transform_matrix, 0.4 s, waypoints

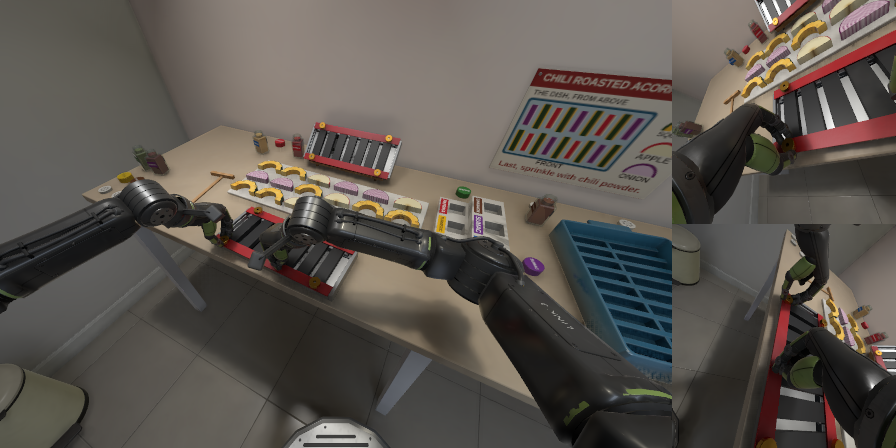R 454 133 40, 0 0 -100, 65 76 0, 0, tips 16 51 121, 24 44 122, 5 47 123, -10 43 56, -22 42 51. L 531 296 46, -1 1 -100, -99 16 1, 17, tips 17 -31 124, 24 -64 126, 6 -62 124, -10 -42 56, -22 -41 51. Base. Head 0 44. Camera 104 2 510, 72 0 -70, 0 -100 0
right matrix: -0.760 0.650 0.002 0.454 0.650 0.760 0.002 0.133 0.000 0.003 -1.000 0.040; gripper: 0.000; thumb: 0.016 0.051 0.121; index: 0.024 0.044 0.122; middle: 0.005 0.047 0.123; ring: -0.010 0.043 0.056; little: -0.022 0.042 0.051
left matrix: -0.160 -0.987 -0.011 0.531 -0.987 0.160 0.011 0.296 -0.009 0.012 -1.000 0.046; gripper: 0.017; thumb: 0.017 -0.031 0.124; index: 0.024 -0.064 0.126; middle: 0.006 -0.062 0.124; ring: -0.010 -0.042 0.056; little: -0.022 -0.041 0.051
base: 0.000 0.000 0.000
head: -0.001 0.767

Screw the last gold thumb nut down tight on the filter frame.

right matrix: -0.760 0.650 -0.006 0.452 0.650 0.760 -0.012 0.130 -0.003 -0.013 -1.000 0.028; thumb: 0.019 0.074 0.107; index: 0.020 0.037 0.118; middle: 0.004 0.035 0.116; ring: -0.010 0.043 0.057; little: -0.022 0.041 0.052
left matrix: -0.477 -0.879 -0.002 0.533 -0.879 0.477 0.004 0.296 -0.003 0.004 -1.000 0.046; gripper: 0.001; thumb: 0.018 -0.063 0.110; index: 0.020 -0.044 0.118; middle: 0.005 -0.048 0.118; ring: -0.011 -0.043 0.056; little: -0.021 -0.041 0.051
base: 0.000 0.000 -0.001
